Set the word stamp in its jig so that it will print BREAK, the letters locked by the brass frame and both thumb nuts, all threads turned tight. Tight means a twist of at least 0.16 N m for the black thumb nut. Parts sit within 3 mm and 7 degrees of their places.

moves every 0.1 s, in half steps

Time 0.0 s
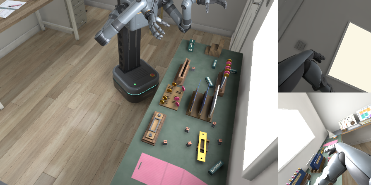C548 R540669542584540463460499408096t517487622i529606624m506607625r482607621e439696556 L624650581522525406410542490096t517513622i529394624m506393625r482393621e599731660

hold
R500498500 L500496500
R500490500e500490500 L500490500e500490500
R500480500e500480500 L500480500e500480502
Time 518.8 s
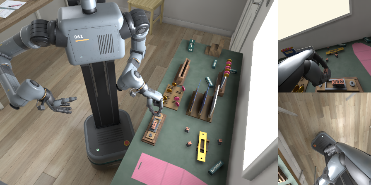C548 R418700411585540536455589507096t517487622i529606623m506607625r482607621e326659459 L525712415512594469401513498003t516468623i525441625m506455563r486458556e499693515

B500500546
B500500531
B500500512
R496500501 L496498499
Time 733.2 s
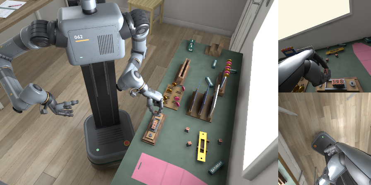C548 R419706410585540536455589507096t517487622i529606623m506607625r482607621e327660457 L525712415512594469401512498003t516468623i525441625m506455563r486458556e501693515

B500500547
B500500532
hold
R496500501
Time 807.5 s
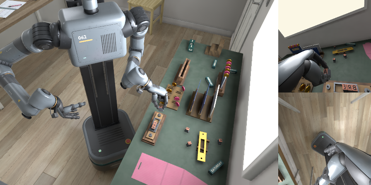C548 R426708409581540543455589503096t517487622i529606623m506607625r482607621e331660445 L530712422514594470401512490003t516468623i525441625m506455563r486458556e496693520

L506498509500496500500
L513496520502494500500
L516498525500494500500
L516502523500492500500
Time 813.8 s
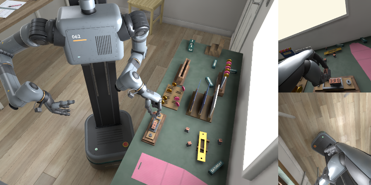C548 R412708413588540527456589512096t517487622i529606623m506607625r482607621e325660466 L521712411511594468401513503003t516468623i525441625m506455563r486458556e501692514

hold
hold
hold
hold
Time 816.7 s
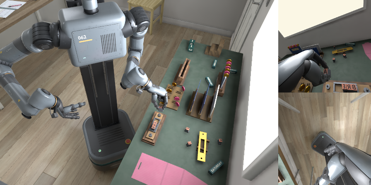C548 R426708409581540542455589504096t517487622i529606623m506607625r482607621e331661446 L530712422514594470401512491003t516468623i525441625m506455563r486458556e495693520

L507498511500496500500e513498505
L513496520502494500500e517496511
L516498525502492500500
L516502523500492498500
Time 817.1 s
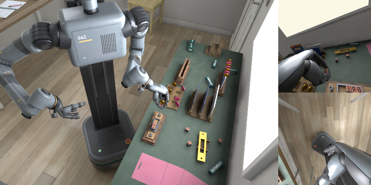C548 R426708409581540542455589504096t517487622i529606623m506607625r482607621e331661446 L532711425516595471402512487003t516468623i525441625m506455563r486458556e497692523

L509502514
Lt505485495
hold
hold
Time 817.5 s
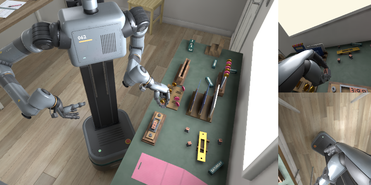C548 R426708409581540542455589504096t517487622i529606623m506607625r482607621e331661446 L534712427517594471402513485004t517468623i525441625m506455563r486458556e497691524

B500500495
B500500480
B500500462
R498500500 L498500498 B500500449
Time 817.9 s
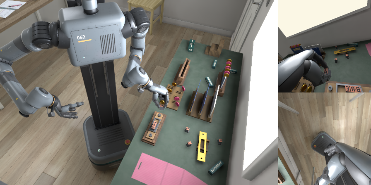C548 R422708410583540538455589506096t517487622i529606623m506607625r482607621e329661452 L530712422515594470401513491004t518468623i525441625m506455563r486458556e499691521

R496500501 B500500450
B500500460
B500500479
R504500499
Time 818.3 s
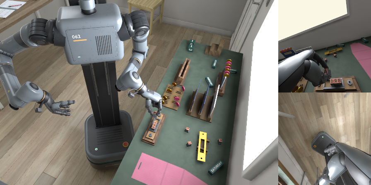C548 R412708413588540527456589512096t517487622i529606623m506607625r482607621e325660466 L521712412512594469401513503004t518468623i525441625m506455563r486458556e503691514

L502500502
hold
hold
Lt503484495
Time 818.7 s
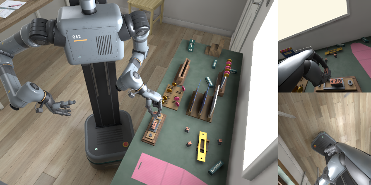C548 R413708413587540528456589511096t517487622i529606623m506607625r482607621e325661465 L522712412512594469401513502004t518468623i525441625m506455563r486458556e503691514

hold
hold
L492498492500504502500
L483496481500506502500
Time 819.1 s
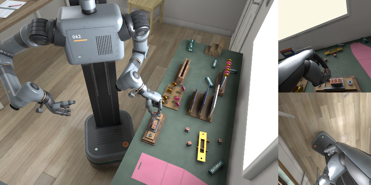C548 R413708413587540528456589511096t517487622i529606623m506607625r482607621e326661465 L522712412511594469401513504003t517468623i525441625m506455563r486458556e503692514

L481500478500508502500
L481502480500508500500
L489502488
hold
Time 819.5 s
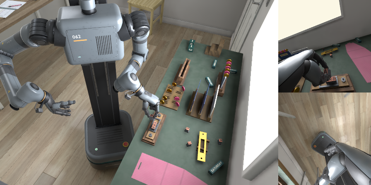C548 R413708413587540528456589511096t517487622i529606623m506607625r482607621e325661465 L518712408509594469401513508003t517468623i525441625m506455563r486458556e502693510

Lt503485495
hold
B500500502
B500500512
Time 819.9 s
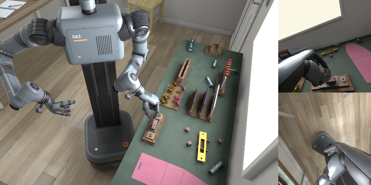C548 R413708413587540528456589511096t517487622i529606623m506607625r482607621e326661465 L518712408509594468401512508003t517468623i525441625m506455563r486458556e502693510

B500500529
R502500500 B500500546
L502502502 B500500552
B500500547
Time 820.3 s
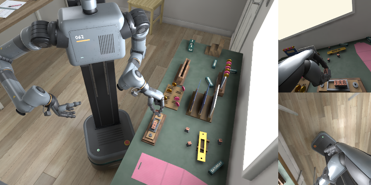C548 R422708410584540538455589506096t517487622i529606623m506607625r482607621e329661452 L526712417513594470401512496003t517468623i525441625m506455563r486458556e499693517

B500500532
hold
L498498498
hold
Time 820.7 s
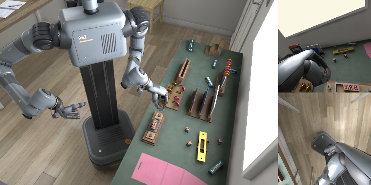C548 R426708409581540543455589503096t517487622i529606623m506607625r482607621e331661445 L530712423515594470401512491003t517468623i525441625m506455563r486458556e497693521

hold
hold
Lt502485496
hold
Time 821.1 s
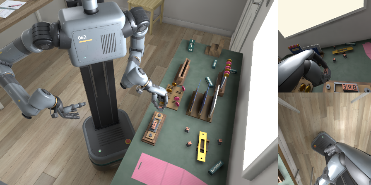C548 R426708409581540542455589504096t517487622i529606623m506607625r482607621e331661446 L530712422515594470401512491003t517468623i525441625m506455563r486458556e497693520

hold
L507498511500496500500
L513496520500494500500
L516498525500492500500
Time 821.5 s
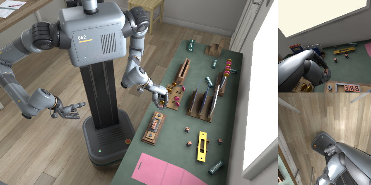C548 R426708409581540543455589504096t517487622i529606623m506607625r482607621e331661446 L531711424515594471401512489003t516468623i525441625m506455563r486458556e497693522

L516504525500492500500
L509502514
hold
L500500500
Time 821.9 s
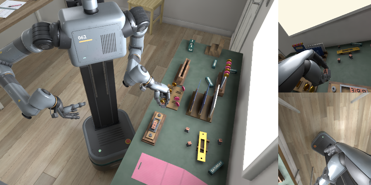C548 R426708409581540543455589503096t517487622i529606623m506607625r482607621e331661446 L534712427516594471402512485003t516468623i525441625m506455563r486458556e496691524

hold
B500500498
B500500488
B500500471
R498500500 L500500498t505484495 B500500454
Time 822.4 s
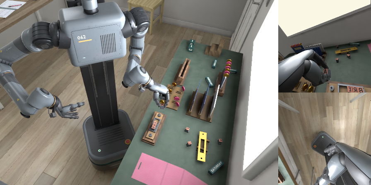C548 R423708410583540540455589505096t517487622i529606623m506607625r482607621e329661450 L532712424515594471401512489003t516468623i525441625m506455563r486458556e497691522

B500500448
B500500453
B500500468
hold
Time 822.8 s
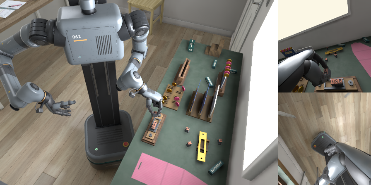C548 R413708413588540528456589511096t517487622i529606623m506607625r482607621e325661466 L522712412511594469401512503004t517468624i525441625m506455563r486458556e502692514

R504500499 L502500502
hold
hold
hold
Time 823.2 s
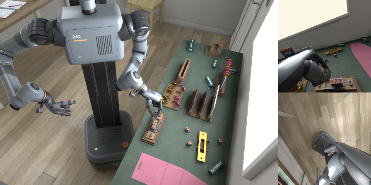C548 R413708413587540528456589511096t517487622i529606623m506607625r482607621e326661465 L522712412511594469401512502004t517468624i525441625m506455563r486458556e502691514

hold
hold
L500500498
L492498492500504500500
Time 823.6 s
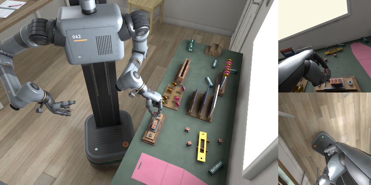C548 R413708413587540528456589511096t517487622i529606623m506607625r482607621e326661465 L522712412511594469401512503004t517468624i525441625m506455563r486458556e502691514

L484496483500506500500
L481500478500506500500
L481502480500508500500
L489502488
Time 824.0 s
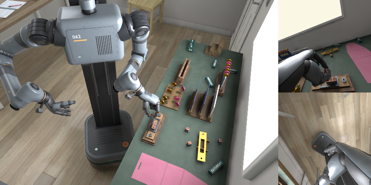C548 R413708413587540528456589511096t517487622i529606623m506607625r482607621e326661465 L518712408509594469401513508004t517468624i525441625m506455563r486458556e502693511

hold
L500500500
hold
B500500502
B500500512
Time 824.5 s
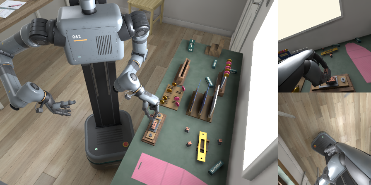C548 R413708413587540528456589511096t517487622i529606623m506607625r482607621e326661465 L518712408509594468401512508004t517468624i525441625m506455563r486458556e502693510

B500500529
R502500500 L502500502 B500500546
Lt503484495 B500500553
B500500547
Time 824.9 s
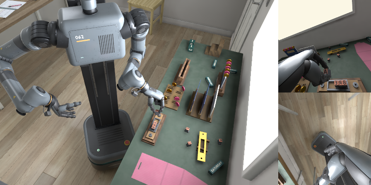C548 R422708410584540538455589506096t517487622i529606623m506607625r482607621e329661452 L527712417513594470401512496003t517468623i525441625m506455563r486458556e498693517

B500500532
hold
hold
L498500498
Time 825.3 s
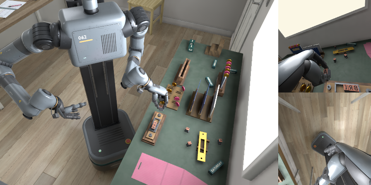C548 R427708409581540543455589503096t517487622i529606623m506607625r482607621e331661445 L531712423515594470401512490003t516468623i525441625m506455563r486458556e496693521

hold
hold
hold
hold
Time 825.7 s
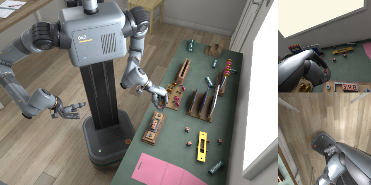C548 R426708409581540543455589503096t517487622i529606623m506607625r482607621e331661445 L530712422515594470401512491003t516468623i525441625m506455563r486458556e496693520

L500500502
L507498511500496500500
L513496520500494500500
L516498523500492500500
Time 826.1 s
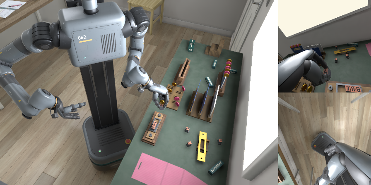C548 R426708409581540543455589503096t517487622i529606623m506607625r482607621e331661445 L532711425515594471402512488003t516468623i525441625m506455563r486458556e496693522

L516502523500492500500
L509502514
hold
hold
hold
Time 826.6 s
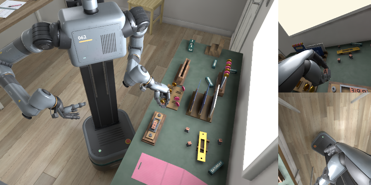C548 R426708409581540543455589503096t517487622i529606623m506607625r482607621e331661445 L534712427516594471402512485003t516468623i525441625m506455563r486458556e495691524

B500500495
B500500480
B500500462
R498500500 L498500498 B500500449
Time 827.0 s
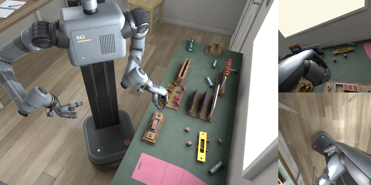C548 R421708411584540536455589507096t517487622i529606623m506607625r482607621e329661451 L529712420514594470401512493003t516468623i525441625m506455563r486458556e497691521

R496500501 L496500499500500498500 B500500449
B500500460
L502500502 B500500479
R504500499
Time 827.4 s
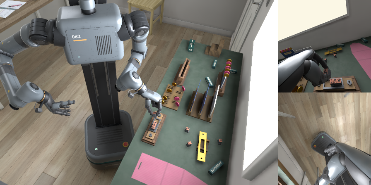C548 R413708413588540527456589511096t517487622i529606623m506607625r482607621e325661466 L522712412512594469401513503003t516468623i525441625m506455563r486458556e501691514

hold
hold
hold
hold
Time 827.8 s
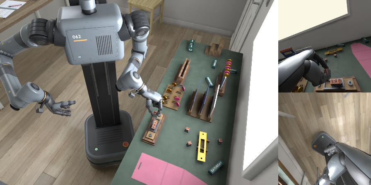C548 R413708413587540528456589511096t517487622i529606623m506607625r482607621e326661465 L522712412512594469401513502003t516468623i525441625m506455563r486458556e501691514

L500500502
hold
hold
hold
L498500498
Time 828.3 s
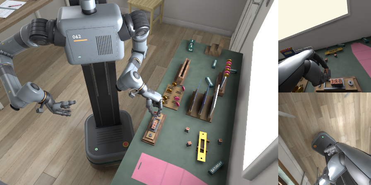C548 R413708413587540528456589511096t517487622i529606623m506607625r482607621e326661465 L522712412512594469401513502003t516468623i525441625m506455563r486458556e501691515

L492498492500504502500
L486496483500506502500
L481498478500508500500
L481502480500508500500
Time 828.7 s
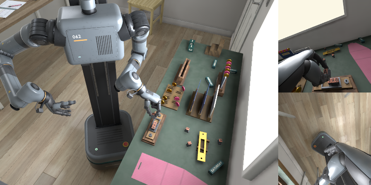C548 R413708413587540528456589511096t517487622i529606623m506607625r482607621e326661465 L519711409510594468401512506003t516468623i525441625m506455563r486458556e501693512

L487502489
hold
L500500500
hold
B500500502
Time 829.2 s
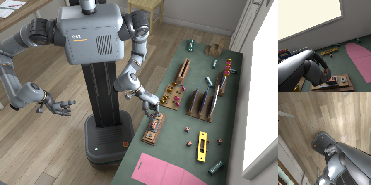C548 R413708413587540528456589511096t517487622i529606623m506607625r482607621e326661465 L518712408509594468401512508003t516468623i525441625m506455563r486458556e501693510

B500500512
B500500529
R502500500 L502500502 B500500546
B500500552
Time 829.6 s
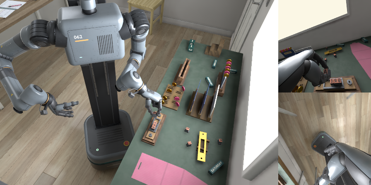C548 R419708411585540534455589508096t517487622i529606623m506607625r482607621e327661456 L523712414512594469401512500003t516468623i525441625m506455563r486458556e499693515

B500500547
B500500531
B500500512
R496500501 Lt505484495
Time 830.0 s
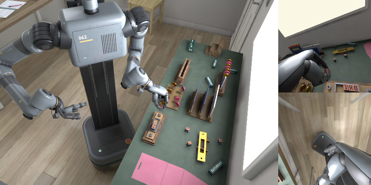C548 R427708409581540543454589503096t517487622i529606623m506607625r482607621e331661444 L531712423515594470401512490003t516468623i525441625m506455563r486458556e495693521

L498500498
hold
hold
hold
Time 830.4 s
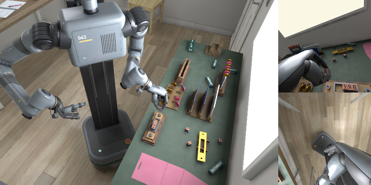C548 R426708409581540543455589503096t517487622i529606623m506607625r482607621e331661445 L530712422514594470401512491004t517468624i525441625m506455563r486458556e495693521

hold
L507498511500496500500
L513496520500494500500
L516498525500492500500
